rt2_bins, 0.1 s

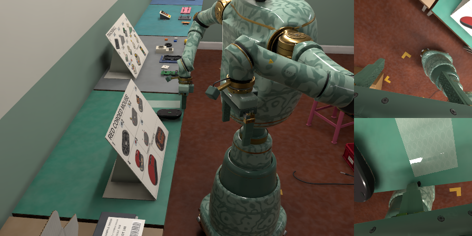R 230 -297 14, 10 17 -98, -42 -89 -20, 0. L 339 443 376, 0 0 -100, 0 -100 0, 110. Base. Camera 724 1137 903, -26 -81 -53, -95 31 -1

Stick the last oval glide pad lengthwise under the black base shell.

0 126 125 128 128 128 128 255 128 128 128 128 128 128 0 128 128 128
